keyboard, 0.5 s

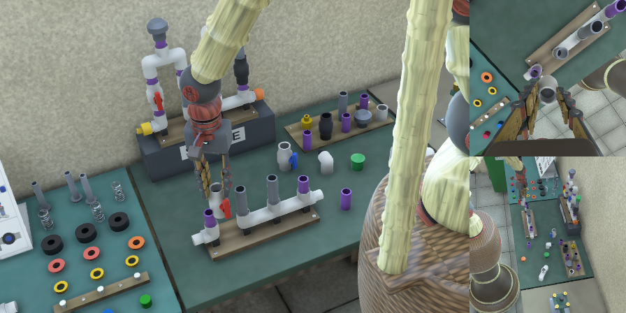R -117 859 901, 0 100 -1, 97 0 -23, 33. Base. Camera 1087, -6 65 76, 100 9 0

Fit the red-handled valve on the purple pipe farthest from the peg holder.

> a25 f10 w22 e12 x32
